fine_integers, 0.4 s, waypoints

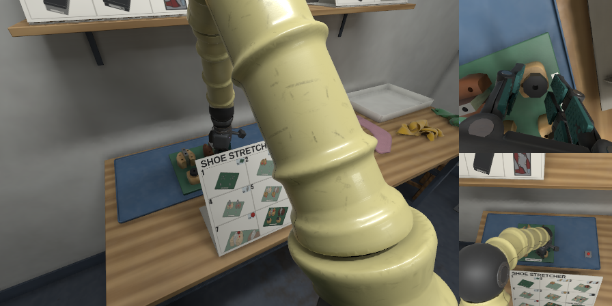R 682 -349 80, 0 0 -100, -74 67 0, 43. Base. Head -31 39. Camera 124 -44 639, 66 -40 -63, -51 -86 0
68180,-34862,7968,12686,-28736,30,4283,0,0,0,-5397,6860

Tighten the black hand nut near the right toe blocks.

68131,-35008,7939,23638,-20706,8,4285,-1,2,-2,-5393,6860
